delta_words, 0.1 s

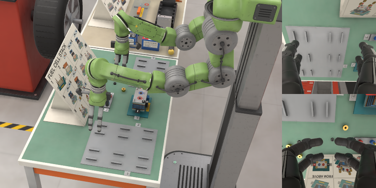R -36 1186 1502, 1 100 -1, -11 -1 -99, 22, tips 18 -19 131, 18 19 131, -18 20 131, -18 -19 131. L -118 1174 1144, 0 100 0, 15 0 99, 126, tips 18 74 147, 18 -74 147, -18 -74 147, -18 74 146. Base. Camera 1296, 3 67 74, 100 -5 0

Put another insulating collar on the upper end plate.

R left 8 away 62 tipaway 1 cw 24 open 1t500500500i500499500m500500500r500500500 L right 0t500499499i500500499m500501500r500499500
